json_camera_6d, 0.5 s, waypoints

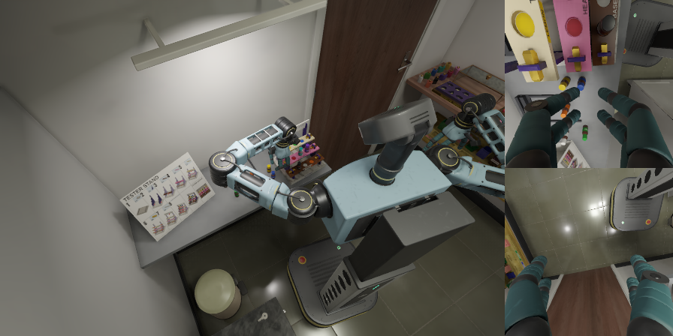R 774 -82 1031, 7 58 81, -96 27 -10, 112, tips 19 -66 131, 19 66 131, -19 66 131, -19 -66 131. L 117 -19 1154, -4 62 79, 44 72 -54, 24, tips 19 20 131, 19 -20 131, -19 -20 131, -19 20 131. Base. Camera 1061, -8 -58 -81
{"right": {"position": [0.774, -0.082, 1.031], "rotation": [0.276, 0.767, -0.579, -0.958, 0.265, -0.105], "gripper": 0.112, "thumb": [0.019, -0.066, 0.131], "index": [0.019, 0.066, 0.131], "middle": [-0.019, 0.066, 0.131], "ring": [-0.019, -0.066, 0.131]}, "left": {"position": [0.117, -0.019, 1.154], "rotation": [0.898, -0.324, 0.298, 0.438, 0.718, -0.541], "gripper": 0.024, "thumb": [0.019, 0.020, 0.131], "index": [0.019, -0.020, 0.131], "middle": [-0.019, -0.020, 0.131], "ring": [-0.019, 0.020, 0.131]}, "base": [0.000, 0.000, 0.000]}

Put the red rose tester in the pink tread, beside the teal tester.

{"right": {"position": [0.774, -0.082, 1.031], "rotation": [0.276, 0.767, -0.579, -0.958, 0.266, -0.104], "gripper": 0.112, "thumb": [0.019, -0.066, 0.131], "index": [0.019, 0.066, 0.131], "middle": [-0.019, 0.066, 0.131], "ring": [-0.019, -0.066, 0.131]}, "left": {"position": [0.010, -0.015, 1.172], "rotation": [0.197, -0.747, 0.634, 0.979, 0.118, -0.166], "gripper": 0.024, "thumb": [0.019, 0.020, 0.131], "index": [0.019, -0.021, 0.131], "middle": [-0.019, -0.020, 0.131], "ring": [-0.019, 0.020, 0.131]}, "base": [0.000, 0.000, 0.000]}
